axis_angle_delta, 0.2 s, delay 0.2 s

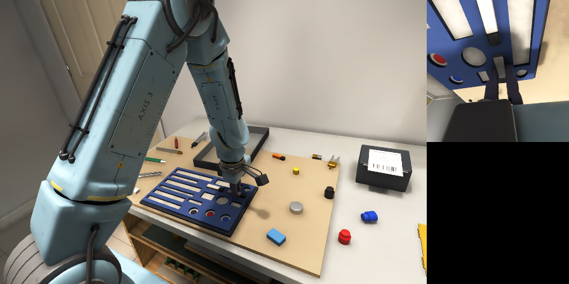R 473 -35 39, 0 0 -100, 100 3 0, 12. Base. Camera 16 -303 499, 72 50 -48, 51 -85 -12

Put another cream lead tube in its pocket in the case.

position: 0.0 0.0 0.1; gripper: 2.7
